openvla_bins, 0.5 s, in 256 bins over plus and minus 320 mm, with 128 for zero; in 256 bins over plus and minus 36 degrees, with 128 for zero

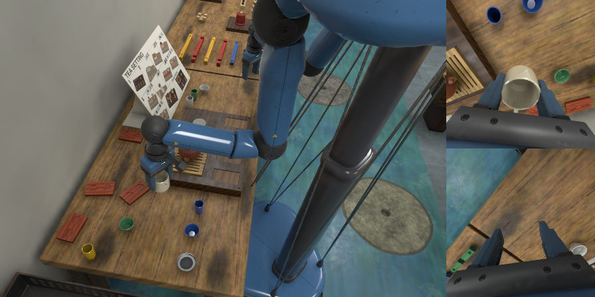R 128 -354 1530, -7 68 73, -70 49 -53, 64. L -200 101 1024, -8 68 72, -68 49 -54, 55. Base. Camera 985, 8 -68 -73

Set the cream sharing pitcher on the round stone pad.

128 128 128 128 128 128 174 139 83 158 122 174 175 129 128 128 128
